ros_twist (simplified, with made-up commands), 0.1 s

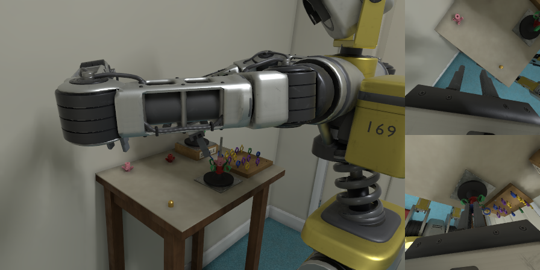R 421 18 104, -28 -32 -90, 75 -66 0, 7. L 485 297 173, 17 -31 -94, -88 -48 0, 36. Base. Camera -187 648 454, 67 -67 -31, -70 -72 5

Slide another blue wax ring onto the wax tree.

right_twist: {linear: {x: -0.007, y: -0.005, z: -0.006}, angular: {x: 0.00, y: 0.00, z: 0.00}}
right_gripper: {position: 0.007}
left_twist: {linear: {x: 0.000, y: 0.000, z: 0.000}, angular: {x: 0.00, y: 0.00, z: 0.00}}
left_gripper: {position: 0.036}
cmd_vel: {linear: {x: 0.000, y: 0.000}, angular: {z: 0.00}}
